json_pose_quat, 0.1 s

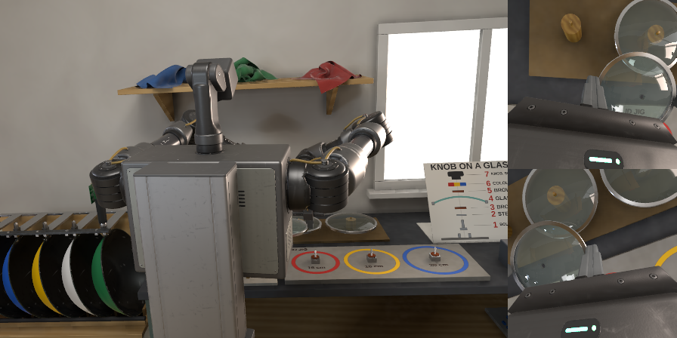R 578 -194 892, 47 -2 -88, -2 -100 1, 0. L 580 -20 893, 47 2 -88, 0 -100 -2, 0. Base. Camera -870 -285 1497, 95 19 -26, 18 -98 -5
{"right": {"position": [0.578, -0.194, 0.892], "rotation": [0.008, 0.970, -0.009, 0.242], "gripper": 0.000}, "left": {"position": [0.580, -0.020, 0.893], "rotation": [0.010, -0.970, 0.004, -0.241], "gripper": 0.000}, "base": [0.000, 0.000, 0.000]}

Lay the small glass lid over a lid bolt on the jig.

{"right": {"position": [0.548, -0.215, 0.893], "rotation": [0.017, 0.968, -0.070, 0.241]}, "left": {"position": [0.569, -0.055, 0.895], "rotation": [-0.018, -0.968, 0.069, -0.240]}}
